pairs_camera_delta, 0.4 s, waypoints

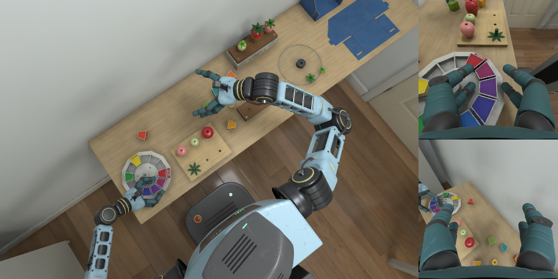R -25 -145 909, -81 -2 59, 7 -100 5, 112, tips 19 -66 131, 19 66 131, -19 66 131, -19 -66 131. L -214 190 1139, 65 -34 68, 58 80 -15, 48, tips 19 32 131, 19 -32 131, -19 -32 131, -19 32 131. Base. Camera 1213, 1 -19 -98

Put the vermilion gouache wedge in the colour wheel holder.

R: position x=+0 y=+0 z=+0 | L: position x=-18 y=-63 z=-36 rotation rx=+0.7 ry=-2.3 rz=-11.5 grip=+1 thumb thumb_x=+0 thumb_y=+0 thumb_z=+0 index index_x=+0 index_y=+0 index_z=+0 middle middle_x=+0 middle_y=+0 middle_z=+0 ring ring_x=+0 ring_y=-1 ring_z=+0 | base forward=+0 left=+0 turn_left=+0.0
